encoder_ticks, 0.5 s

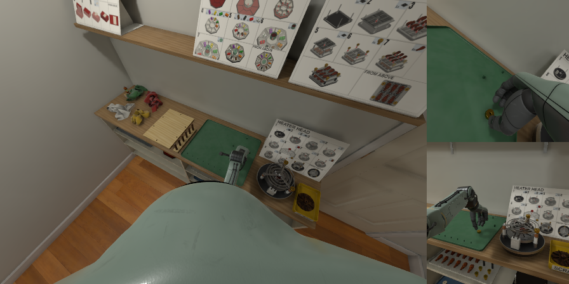R joints 25 1 96 -7 -60 12, 544 -219 921, 0 0 -100, 82 -58 0, 32, tips 19 31 148, 31 82 150, 8 81 149, -14 48 80. Torso joints 839. Base. Camera 101 -7 1807, 56 -5 -83, -10 -100 0
2332,2061,3136,1966,1362,2182,32,19,31,148,31,82,150,8,81,149,-14,48,80,839,0,0,2048

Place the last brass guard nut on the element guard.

2335,2062,3074,1964,1423,2188,31,19,31,148,31,82,150,8,81,149,-14,48,80,839,0,0,2048
